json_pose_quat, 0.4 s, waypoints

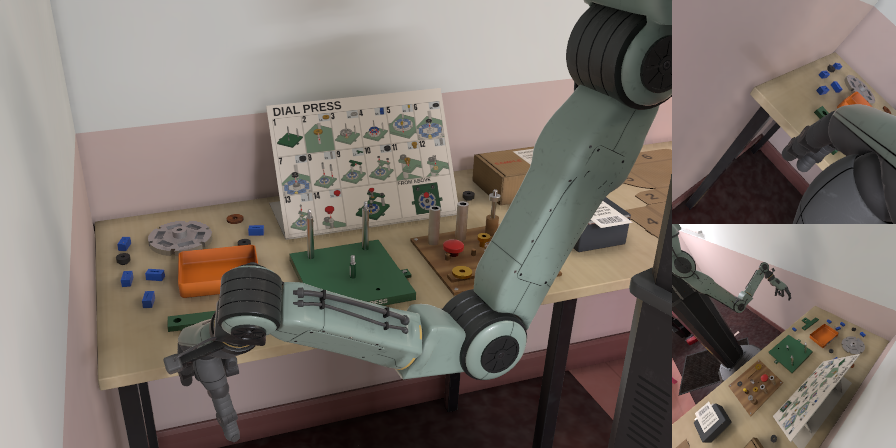R 312 507 878, 0 0 -100, 100 0 0, 115, tips 19 -13 147, 30 125 149, 8 126 150, -13 48 80. Base. Camera -472 768 1588, 76 -46 -47, -52 -85 -1
{"arm": {"position": [0.312, 0.507, 0.878], "rotation": [0.002, -0.707, -0.707, 0.000], "gripper": 0.115, "thumb": [0.019, -0.013, 0.147], "index": [0.030, 0.125, 0.149], "middle": [0.008, 0.126, 0.150], "ring": [-0.013, 0.048, 0.080]}, "base": [0.000, 0.000, 0.000]}

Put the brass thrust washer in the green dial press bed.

{"arm": {"position": [0.312, 0.506, 0.838], "thumb": [0.019, -0.013, 0.148], "ring": [-0.013, 0.048, 0.081]}}
